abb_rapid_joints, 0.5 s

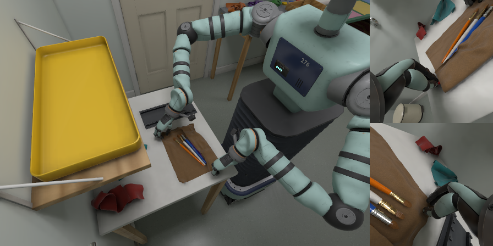R joints 76 45 -87 94 54 -62 94, 560 -101 12, 0 0 -100, 98 18 0, 13, tips 13 28 104, 18 53 105, 4 55 105. L joints 42 46 -60 124 49 -108 116, 427 137 13, 0 0 -100, -100 -9 0, 0, tips 12 -37 104, 18 -43 105, 4 -41 105. Torso joints 227. Base. Camera 676 337 709, -26 -53 -80, -91 40 3
T_ROB_R: MoveAbsJ [75.9,44.8,-87.3,94.0,53.7,-62.1,94.2], vmax, fine, tool0;
T_ROB_R: g_MoveTo 13.2;
T_ROB_R: Set_thumb [12.8,28.2,104.0];
T_ROB_R: Set_index [17.6,53.2,104.7];
T_ROB_R: Set_middle [3.5,54.8,104.7];
T_ROB_L: MoveAbsJ [42.3,46.1,-59.7,124.0,49.3,-107.6,115.6], vmax, fine, tool0;
T_ROB_L: g_MoveTo 0.0;
T_ROB_L: Set_thumb [12.2,-37.3,103.9];
T_ROB_L: Set_index [18.3,-42.7,105.4];
T_ROB_L: Set_middle [3.6,-40.8,104.5];
Set_torso [227.0];
Set_base [0.0,0.0,0.0];

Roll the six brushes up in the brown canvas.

T_ROB_R: MoveAbsJ [75.8,44.6,-87.4,93.7,53.6,-62.0,94.1], vmax, fine, tool0;
T_ROB_R: g_MoveTo 15.1;
T_ROB_R: Set_thumb [12.8,26.9,104.4];
T_ROB_R: Set_index [17.6,54.6,105.2];
T_ROB_R: Set_middle [3.5,55.3,104.3];
T_ROB_L: MoveAbsJ [42.6,44.9,-59.8,123.6,49.6,-108.8,116.1], vmax, fine, tool0;
T_ROB_L: Set_thumb [14.2,-48.3,99.9];
T_ROB_L: Set_index [17.4,-36.1,102.5];
T_ROB_L: Set_middle [3.6,-36.8,103.5];
Set_base [-0.1,0.0,0.0];
